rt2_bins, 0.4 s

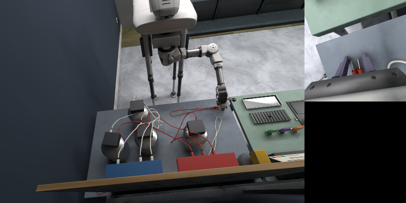R 551 458 756, 3 29 -96, 100 -8 1, 39. Base. Camera 1147 -115 1910, -54 -3 -84, 8 99 -9

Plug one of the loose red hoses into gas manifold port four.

0 135 103 127 128 128 128 165 128 128 128
